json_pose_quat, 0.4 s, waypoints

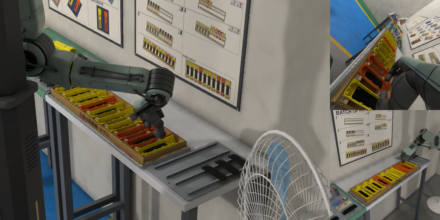R 290 -280 52, 27 -19 -94, 62 78 2, 16, tips 22 32 129, 23 81 131, 8 52 90, -13 49 80. Base. Camera -1048 -806 870, 83 31 -46, 36 -93 2
{"arm": {"position": [0.290, -0.280, 0.052], "rotation": [0.162, 0.326, 0.930, -0.048], "gripper": 0.016, "thumb": [0.022, 0.032, 0.129], "index": [0.023, 0.081, 0.131], "middle": [0.008, 0.052, 0.090], "ring": [-0.013, 0.049, 0.080]}, "base": [0.000, 0.000, 0.000]}

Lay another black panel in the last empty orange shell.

{"arm": {"position": [0.255, -0.372, 0.052], "rotation": [0.102, 0.572, 0.813, -0.043], "ring": [-0.013, 0.049, 0.079]}}
